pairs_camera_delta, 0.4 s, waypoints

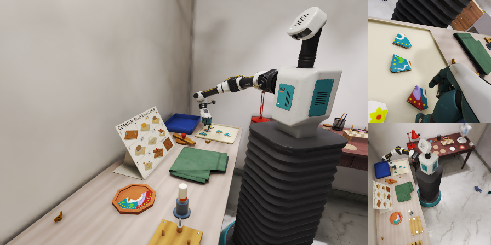R 179 28 1552, -3 94 34, 30 33 -89, 36, tips 15 12 125, 15 82 126, 6 44 74, -9 40 66, -21 39 60. Base. Camera 588, 4 -94 -34

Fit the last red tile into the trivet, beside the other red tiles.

position x=+1 y=+6 z=+3 rotation rx=-0.3 ry=-0.6 rz=+0.2 grip=-1 thumb thumb_x=+0 thumb_y=+0 thumb_z=+0 index index_x=+0 index_y=+0 index_z=+0 middle middle_x=+0 middle_y=+0 middle_z=+0 ring ring_x=+0 ring_y=+0 ring_z=-1 little little_x=+0 little_y=+0 little_z=+0
